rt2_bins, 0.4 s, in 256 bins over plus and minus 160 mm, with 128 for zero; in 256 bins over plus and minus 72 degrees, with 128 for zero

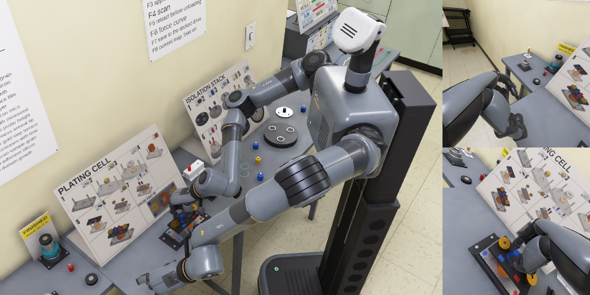R 567 66 76, 1 0 -100, 91 -42 1, 0, tips 15 35 123, 24 56 124, 6 45 64, -14 43 56. L 635 309 130, 24 -60 -77, -86 -49 12, 23, tips 17 -19 108, 26 -73 109, 6 -44 75, -13 -41 67. Base. Camera 505 948 1167, -6 -74 -67, -100 8 0

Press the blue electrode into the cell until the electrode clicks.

0 127 126 123 128 128 128 255 128 128 128 128 128 128 128 128 128 128 128 128 128 128 128 128 128 128 194 128 128 128 128 128 128 128 128 128 128 128 128 128 128 128
